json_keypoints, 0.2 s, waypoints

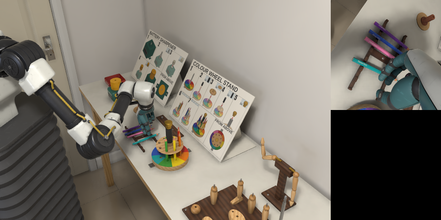R 362 -386 872, -18 -31 -93, 67 65 -35, 14, tips 15 32 124, 24 61 125, 6 61 125, -9 40 66, -21 39 59. Base. Camera -662 -943 1746, 76 35 -55, 38 -92 -5
{"arm": {"points": [383.6, -348.4, 983.6, 350.6, -397.0, 877.6, 373.7, -374.6, 865.6], "thumb": [15.1, 32.1, 124.3], "index": [23.6, 61.4, 125.0], "middle": [6.3, 61.4, 124.9], "ring": [-9.5, 40.5, 65.9], "little": [-21.3, 39.0, 59.4]}, "base": [0.0, 0.0, 0.000]}

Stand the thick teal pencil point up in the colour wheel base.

{"arm": {"points": [415.9, -351.0, 972.9, 372.0, -387.1, 865.8, 393.6, -362.7, 854.3], "thumb": [15.1, 31.8, 124.4], "index": [23.6, 61.5, 125.0], "middle": [6.2, 61.4, 124.9], "ring": [-9.5, 40.5, 66.0], "little": [-21.1, 39.0, 59.5]}, "base": [0.0, -0.1, 0.000]}
